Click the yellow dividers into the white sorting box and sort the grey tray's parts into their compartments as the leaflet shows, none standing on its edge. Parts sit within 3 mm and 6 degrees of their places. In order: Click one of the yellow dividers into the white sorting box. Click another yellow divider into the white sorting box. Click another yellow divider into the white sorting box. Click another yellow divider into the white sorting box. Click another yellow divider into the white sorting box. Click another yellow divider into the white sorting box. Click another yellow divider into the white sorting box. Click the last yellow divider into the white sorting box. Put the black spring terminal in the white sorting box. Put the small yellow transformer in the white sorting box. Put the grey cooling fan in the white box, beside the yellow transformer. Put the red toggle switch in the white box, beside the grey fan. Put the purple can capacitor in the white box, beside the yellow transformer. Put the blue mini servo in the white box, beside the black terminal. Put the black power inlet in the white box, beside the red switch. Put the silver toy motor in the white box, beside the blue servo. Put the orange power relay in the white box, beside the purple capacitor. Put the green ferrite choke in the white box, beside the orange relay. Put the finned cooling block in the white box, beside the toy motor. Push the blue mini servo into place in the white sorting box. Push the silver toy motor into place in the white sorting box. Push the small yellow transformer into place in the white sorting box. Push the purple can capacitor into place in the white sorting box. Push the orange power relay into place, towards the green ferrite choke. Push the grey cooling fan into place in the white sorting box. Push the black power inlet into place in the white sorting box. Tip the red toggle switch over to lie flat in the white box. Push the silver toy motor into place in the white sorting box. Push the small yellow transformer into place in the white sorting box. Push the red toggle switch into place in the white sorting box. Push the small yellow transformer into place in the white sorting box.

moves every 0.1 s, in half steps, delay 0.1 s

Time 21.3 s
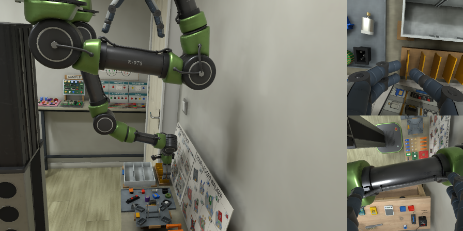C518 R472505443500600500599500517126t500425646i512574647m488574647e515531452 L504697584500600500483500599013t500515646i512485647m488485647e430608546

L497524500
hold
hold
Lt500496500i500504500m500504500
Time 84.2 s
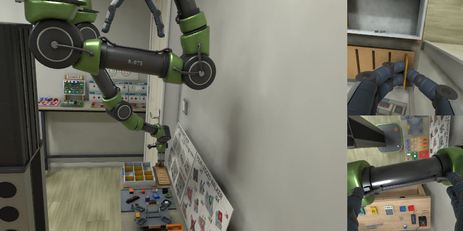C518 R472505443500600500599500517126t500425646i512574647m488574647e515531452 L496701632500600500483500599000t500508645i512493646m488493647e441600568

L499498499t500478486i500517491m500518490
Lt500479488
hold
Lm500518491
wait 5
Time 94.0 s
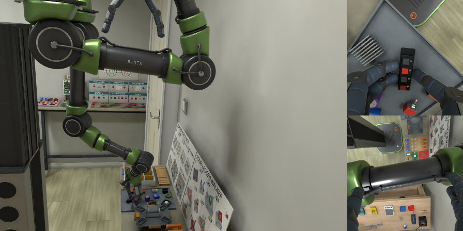C518 R472505443500600500599500517126t500425646i512574647m488574647e515531452 L466705543500600500428500569018t500518645i512482647m488483647e401611540

Lt500498500i500505500m500506500
Lt500499500i500501500m500501500
Lt500496498i500503498m500503498
Lt500492497i500505498m500506497
L499500501t500491496i500507497m500507497
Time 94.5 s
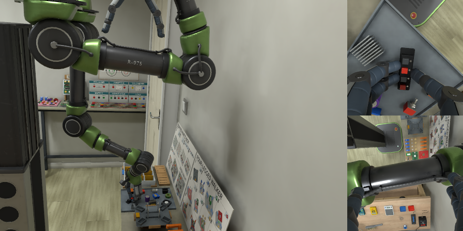C518 R472505443500600500599500517126t500425646i512574647m488574647e515531452 L465705543500600500428500569013t500516645i512485647m488485647e401611540

hold
hold
Lm500507497
hold
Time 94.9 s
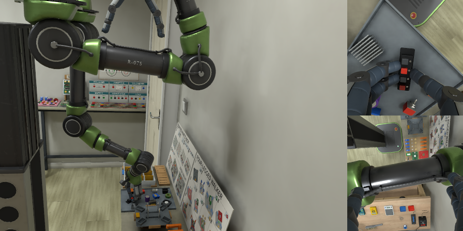C518 R472505443500600500599500517126t500425646i512574647m488574647e515531452 L466705543500600500428500569012t500515645i512486646m488486647e401611540

hold
L499482499
L497462503
L493444518500492500500
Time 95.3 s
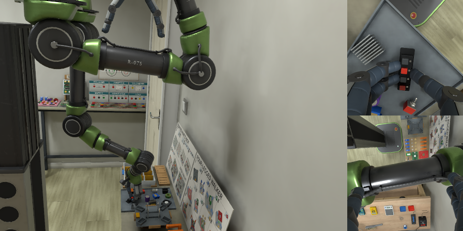C518 R472505443500600500599500517126t500425646i512574647m488574647e515531452 L466702543500600500428500569012t500515645i512486646m488486646e399611540

L489440543500480500500
L479458578500462500500
L474478609501448499500
L470494627501438499500
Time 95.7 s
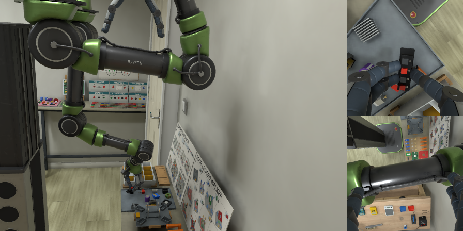C518 R472505443500600500599500517126t500425646i512574647m488574647e515531452 L463694556501600500416501553012t500515645i512486646m488486646e396611538

L470500633501436499500
L468500635500436500500
L467500633501436501500
L468500626503440500500
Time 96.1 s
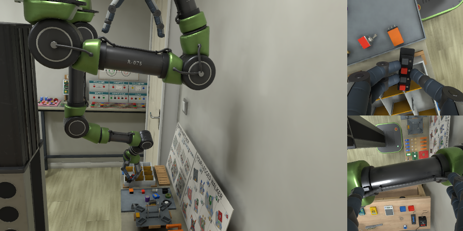C518 R472505443500600500599500517126t500425646i512574647m488574647e515531452 L458694580501600499401501516012t500515645i512486646m488486646e402611537

L473500613503446500500
L478504591503456500500
L484508568501466501500
L489518540501480501500
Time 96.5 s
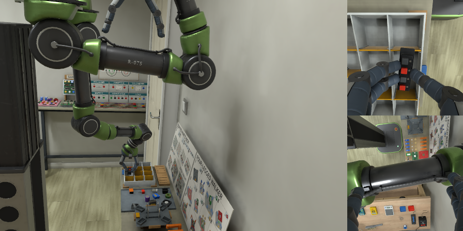C518 R472505443500600500599500517126t500425646i512574647m488574647e515531452 L453695598502600500401502487012t500515645i512486646m488486646e410611543

L494524520
L496520504
hold
hold
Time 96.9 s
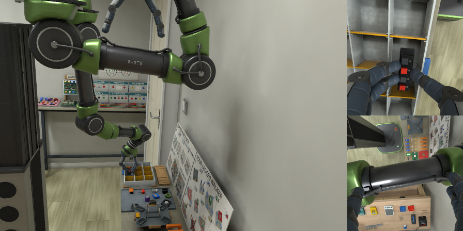C518 R472505443500600500599500517126t500425646i512574647m488574647e515531452 L453699600501600501401501483012t500515645i512486646m488486646e413611546

hold
L500498497499500499500
Lt500494498i500505498m500505498
L501498499499500499500t500498499i500502499m500502499
Lt500501500i500499500m500499500
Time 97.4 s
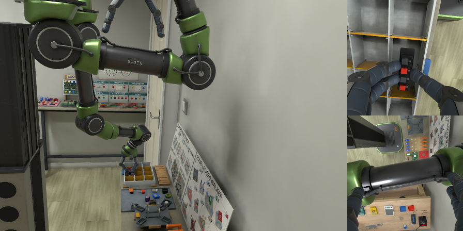C518 R472505443500600500599500517126t500425646i512574647m488574647e515531452 L453698600502600500401502483013t500515645i512485646m488485646e413611546

Lt500502500i500498500m500498500
Lt500503500i500497500m500497500
hold
hold
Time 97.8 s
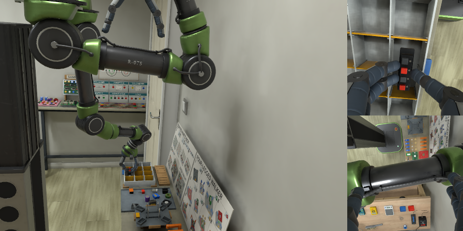C518 R472505443500600500599500517126t500425646i512574647m488574647e515531452 L453698600502600500401502483017t500517645i512483647m488483646e413611546

L497500497
L497498497t500502500
L500484492
L507470482501500499500t500504501i500498500m500498500
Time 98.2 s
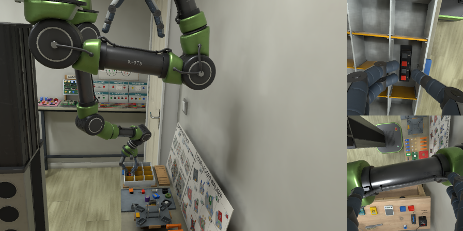C518 R472505443500600500599500517126t500425646i512574647m488574647e515531452 L453698600502600500401502483019t500519644i512482646m488482646e412611545

L522472455501502496500t500502501
L538484425503502494500t500503500i500496500m500496500
L553494398503502491500t500502500
L561496384504502490500t500504500i500496500m500496500
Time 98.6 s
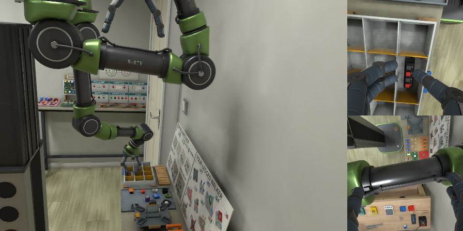C518 R472505443500600500599500517126t500425646i512574647m488574647e515531452 L460694588504600502401505484026t500522645i512479647m488479646e408611541

L564498375501504490500
L564500372499504490500t500504500i500497500m500497500
L566500374496504493500
L567502375494504494500t500503500i500497500m500497500
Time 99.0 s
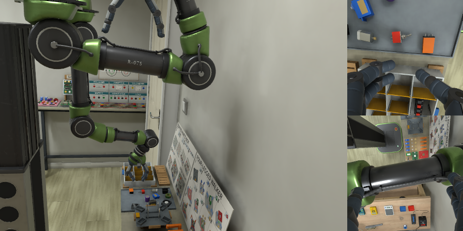C518 R472505443500600500599500517126t500425646i512574647m488574647e515531452 L472694566509600503401510486033t500526645i512476647m488476647e406612539

L567502375
L567502375496502499500t500503500i500497500m500497500
L561500384496502501500
L553500398496502501500i500498500m500498500
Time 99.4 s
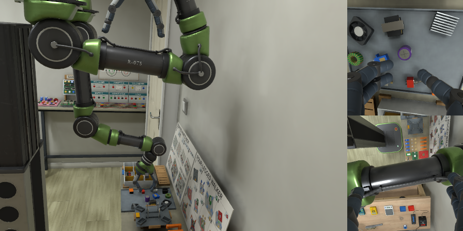C518 R472505443500600500599500517126t500425646i512574647m488574647e515531452 L484695544510600501401510488039t500529645i512473647m488473647e413611540

L542500421496502501500
L531500443
L517498469497502500500
L506498486
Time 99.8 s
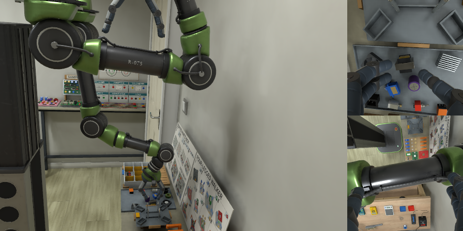C518 R472505443500600500599500517126t500425646i512574647m488574647e515531452 L490695532509600500401509489041t500530645i512472647m488472647e420610539

hold
hold
hold
L501510501500498508500
L501522501500498517500
